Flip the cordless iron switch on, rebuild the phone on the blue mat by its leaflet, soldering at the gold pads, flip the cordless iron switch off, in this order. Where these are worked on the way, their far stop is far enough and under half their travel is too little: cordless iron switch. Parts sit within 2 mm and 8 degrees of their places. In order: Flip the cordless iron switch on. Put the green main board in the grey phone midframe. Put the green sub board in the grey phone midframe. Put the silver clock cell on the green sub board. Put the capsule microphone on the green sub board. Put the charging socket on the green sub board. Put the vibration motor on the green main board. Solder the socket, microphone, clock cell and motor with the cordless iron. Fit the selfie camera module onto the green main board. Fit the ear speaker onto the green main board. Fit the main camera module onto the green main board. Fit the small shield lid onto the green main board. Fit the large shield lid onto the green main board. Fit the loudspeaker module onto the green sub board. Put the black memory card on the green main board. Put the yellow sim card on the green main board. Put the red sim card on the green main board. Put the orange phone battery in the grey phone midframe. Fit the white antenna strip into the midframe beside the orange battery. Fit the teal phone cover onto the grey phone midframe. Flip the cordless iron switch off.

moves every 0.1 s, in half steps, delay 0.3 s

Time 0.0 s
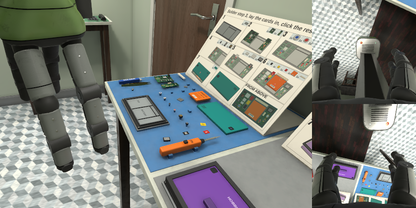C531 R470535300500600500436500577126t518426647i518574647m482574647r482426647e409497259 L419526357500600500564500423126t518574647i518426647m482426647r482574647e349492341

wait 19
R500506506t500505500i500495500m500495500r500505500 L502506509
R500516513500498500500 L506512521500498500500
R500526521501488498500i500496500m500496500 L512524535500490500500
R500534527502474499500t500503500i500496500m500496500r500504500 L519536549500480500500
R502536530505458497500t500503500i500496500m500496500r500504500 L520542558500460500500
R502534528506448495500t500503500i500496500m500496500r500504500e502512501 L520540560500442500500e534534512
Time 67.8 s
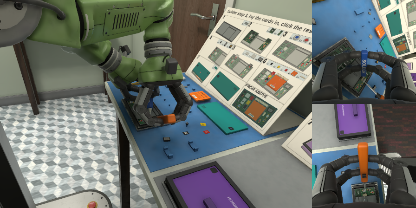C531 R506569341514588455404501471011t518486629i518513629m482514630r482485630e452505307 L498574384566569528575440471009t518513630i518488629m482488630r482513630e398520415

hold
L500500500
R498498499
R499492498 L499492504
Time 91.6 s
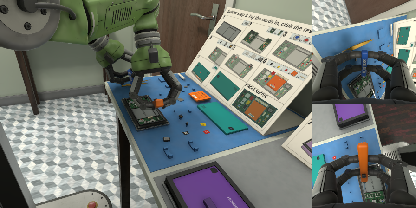C531 R503568354520590462402516486011t518486629i518513629m482514629r482485630e455507311 L480575416557578524579439511009t518513630i518488629m482488630r482513631e369509400

R519506479522546482500 L493508515462444508500
R519506479522548484500 L494506513464442510500
R518506480522548484500 L493506510466442511500
R518506480522548484500 L494506513467442511500
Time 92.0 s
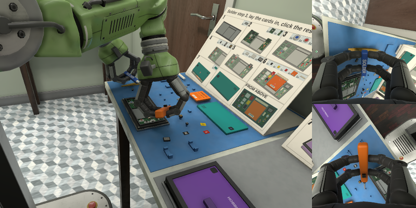C531 R507570350521593469407529524011t518486629i518513629m482514629r482485630e451511306 L478577419546587518567453558009t518513630i518488629m482488630r482513631e374511392

R516508480523548486500 L494508513469440512500
R517510478522548488500 L495506511473440513500
R520514477522550488500 L493506510475438513500
R521518477522548490500 L495504511477438514500
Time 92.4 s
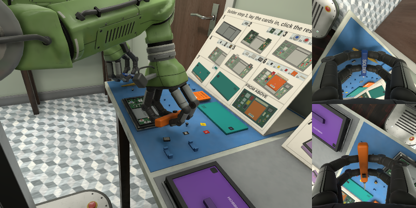C531 R511572346522595477426532559011t518486629i518513629m482514629r482485630e448514302 L476579422533594512537476590009t518513630i518488629m482488630r482513631e382514389

R521528477519538493500 L497504511481446513500
R519536479512526493500 L495506509484456512500
R510536486506514495500 L496510507489470509500
R504528495502504499500 L496512505496484505500
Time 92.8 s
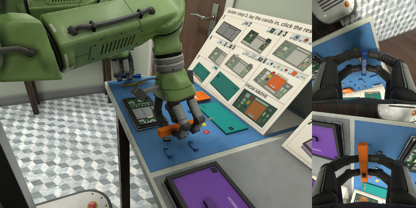C531 R515575342522596484450525583011t518486629i518513629m482514629r482485630e444516300 L475580424521597507499493600009t518513630i518488629m482488630r482513631e390517390

R501520498 L497516503
R498516499 L498516499
R496512499 L498512499500500500500
R498508499 L498510499
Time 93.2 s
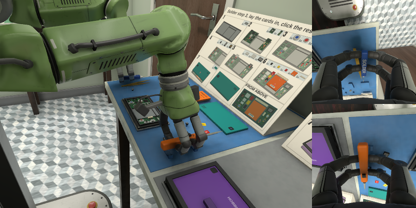C531 R518583339523597487462521590011t518486629i518513629m482514629r482485630e442518301 L474583425514599504476500597009t518513630i518488629m482488630r482513631e395518391

R499504504 L500508500
R496502505504500501500 L500506500
R497500503522500509500
R498502499537500515500 L498502499
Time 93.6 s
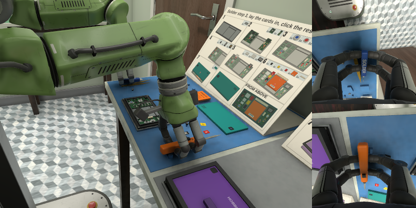C531 R517585339523596487461521590011t518486629i518513629m482514629r482485630e442518300 L474586425513599504475500597009t518513630i518488629m482488630r482513631e395519391

R501502498530500513500
R501504496
R501504498
hold
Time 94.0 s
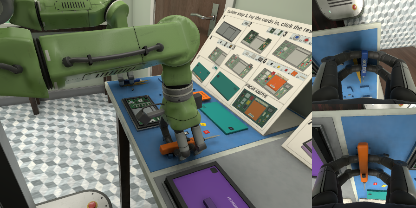C531 R517586340517599501461506592011t518486629i518513629m482514629r482485630e440518301 L474587425513599504476500597009t518513630i518488629m482488630r482513631e395519391

hold
hold
Rt500506497i500489495m500487493r500513494 Lt500494496i500512493m500513492r500488494
Rt500501500i500499500m500499500r500501500 L500498500t500500501i500501500m500501500r500499500
Rt500499500i500501500m500501500r500499500 Lt500501500i500499500m500499500r500501500
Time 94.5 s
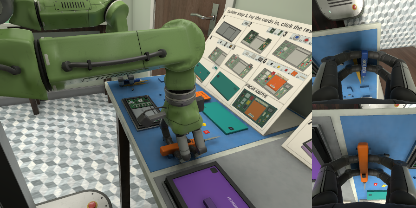C531 R517586340514599506461500592011t518486629i518513629m482514629r482485630e439518302 L474587425514599504476500597009t518513630i518488629m482488630r482513631e395519391

Rt500499500m500502500r500498500 Lt500502500i500498500m500498500r500501500
Rt500498499i500501499m500502499 Lt500502499i500498499m500498499r500502499
Rt500498499i500502499m500502499r500498499 Lt500503500i500498500m500498500r500502500
Rt500495500i500506500m500504500r500495500 Lt500507500i500492500m500492500r500509500
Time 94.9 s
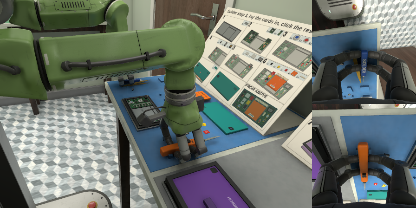C531 R517586340515599506461501592015t518484630i518515630m482516630r482484631e439518302 L474586425514599504476500597012t518514631i518487630m482487630r482514631e395519391

Rm500504501 Li500493501r500507500
Rt500498501
Rr500499500
Li500498501
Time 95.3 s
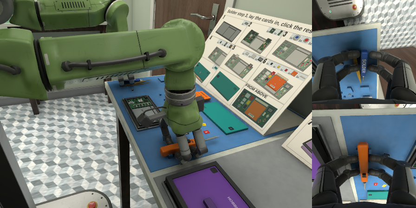C531 R517586340515599506461501592020t518481629i518518630m482518629r482482630e439518302 L474586425514599504476500597019t518518631i518484630m482484630r482517631e395519391

hold
Li500498501
hold
R500494500 L498494499
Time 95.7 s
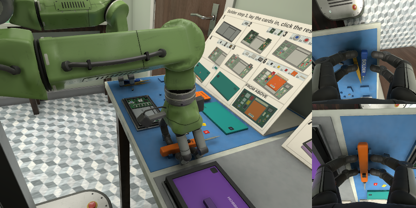C531 R517586340515599506461501592026t518479630i518521630m482521630r482479631e439518302 L474586425514599504476500597028t518522630i518479630m482478630r482522631e396519391

R500484500 L498486499
R498474499 L500476500
R498470499 L500470500
R499472502t500505500i500495500m500495500r500505500 L502470501i500501500
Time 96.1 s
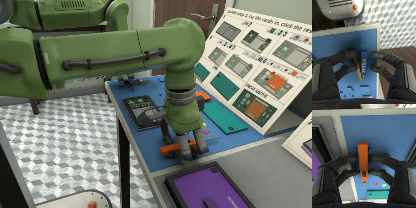C531 R517586340515599506461501592026t518479630i518522630m482521630r482479631e439518302 L474586425513599503476500597029t518522630i518477631m482478630r482522631e395519391

R501480504 L502474501
R501488517498500506500t500505500r500505500 L522476504499500502500
R506494537493500517500i500495500m500495500r500505500 L555476512499500504500
R509498559488500526500t500502500i500496500r500504500 L584472525498500506500
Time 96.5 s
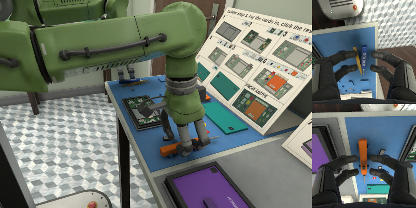C531 R517580340515599506461501592022t518482630i518520630m482519630r482481631e439517302 L474580425514599504476500597029t518522630i518478631m482478630r482522631e395518391

R514500579486502533500t500502500i500496500 L601468539497500510500
R513502581488502534500t500501499i500497499m500497499r500503499 L592466555497500511500
R510504572489502528500t500506496i500490494m500490494r500511494 L565464569497500511500
R503508547492502519500t500500499i500498499m500498499r500502499 L531466572497500510500
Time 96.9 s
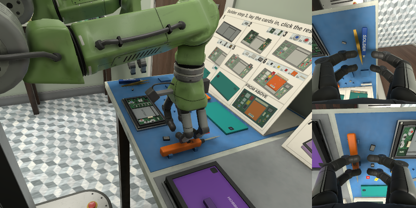C531 R518579349502600500461501592012t518486630i518514630m482513630r482486631e449518307 L486574429511599503476500597029t518522630i518478631m482478630r482522631e406520396

R498512522t500505498i500493497m500493497r500508496 L503470566498500508500
R494510505t500498503i500505504m500505504r500495504 L488478553500500506500
Rm500505503r500495503 L487486536
L492492519
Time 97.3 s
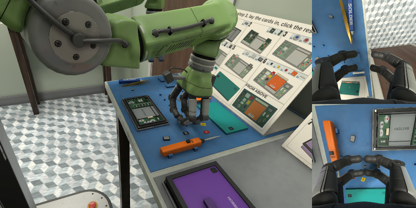C531 R520581362484598492462501592003t518489628i518508627m482508628r482492628e467516319 L498568443503600500476501597029t518522630i518478631m482478630r482522631e428517406

L498496508
hold
hold
L499498498500500500500
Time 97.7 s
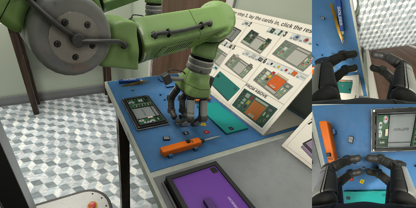C531 R519582362484599493462501593008t518488631i518512631m482512631r482488631e467516320 L496565450500600500476500597029t518522630i518478631m482478630r482522631e431515410

R499502498 L499498498
R499508498
R499510498502500501500
R499508498
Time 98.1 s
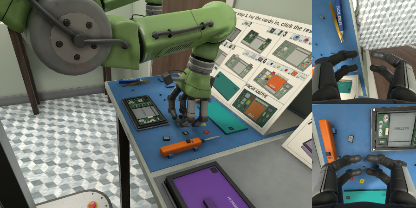C531 R519582362484598493462501593009t518487631i518512631m482512631r482488631e467516320 L496565450500600500476500597029t518522630i518478631m482478630r482522631e431515410

R499504498
R498502499
R498500499
Rt500506500i500495500m500495500r500505500
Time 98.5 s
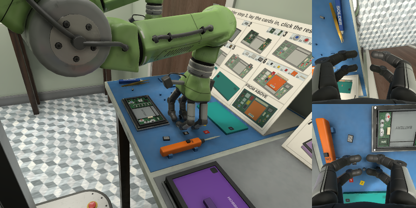C531 R519584362484598494462500592009t518487631i518512631m482512631r482488631e468517320 L497565450500600500476500597029t518522630i518478631m482478630r482522631e431515410

hold
Rt500506500i500495500m500495500r500505500
Rt500504500i500495500m500495500r500505500
Rt500500499i500498499m500498499r500502499
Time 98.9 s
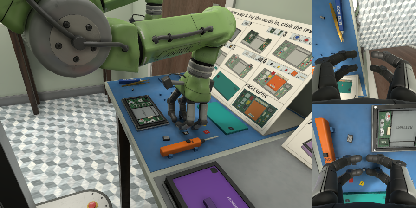C531 R519584362484598494462500592004t518490631i518511631m482511631r482489631e467517320 L496565450500600500476500597029t518522630i518478631m482478630r482522631e431515410

Rt500501497i500495496m500495496r500505496
Rt500500498i500498497m500497497r500503497
hold
hold
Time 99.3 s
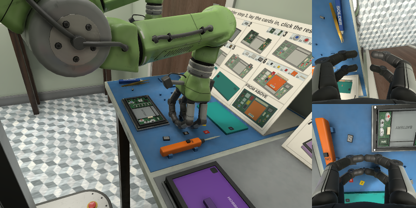C531 R519584362484599494462500592000t518493631i518507631m482508631r482492632e467517320 L496565450500600500476500597029t518522630i518478631m482478630r482522631e431515410

R498494499
R496486501
R478484512
R455486524
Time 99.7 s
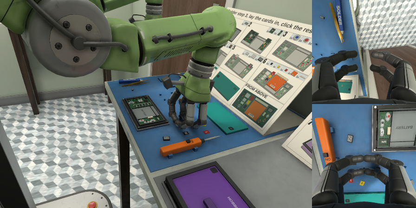C531 R519584362484598494462500593000t518493630i518507629m482509631r482492631e467517320 L497565450500600500476500597029t518522630i518478631m482478630r482522631e431515410

R432490538
R417492548
R407496554
R404498557499498502500
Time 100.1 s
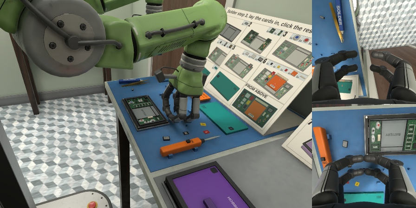C531 R515581365484599494462500592000t518493630i518507629m482509631r482491631e465517319 L497565450500600500476500597029t518522630i518478631m482478630r482522631e431515410

R404498557
R406498555
R417500548
R434500539
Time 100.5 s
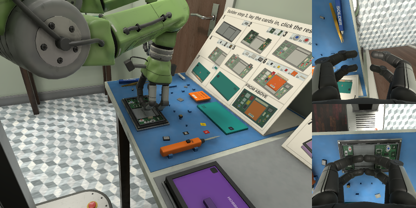C531 R494580377485599492461501592000t518493630i518507629m482509631r482492631e460518318 L496565450500600500476500597029t518522630i518478631m482478630r482522631e431515410

R457504525
R475506513
R491504503502498501500
hold
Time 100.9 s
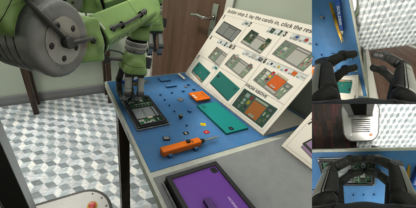C531 R478581387484598492461501592000t518493630i518507629m482509631r482492631e458519320 L496565450500600500476500597029t518522630i518478631m482478630r482522631e431515410

R501500498502500501500
hold
hold
R498500499
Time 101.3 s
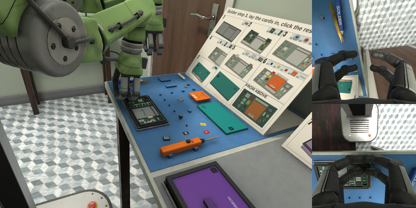C531 R476581388484598493460500592000t518493630i518507629m482509631r482492631e458519320 L496565450500600500476500597029t518522630i518478631m482478630r482522631e431515410

R498504499
R498504499
R500504500
R501504498
R499504498
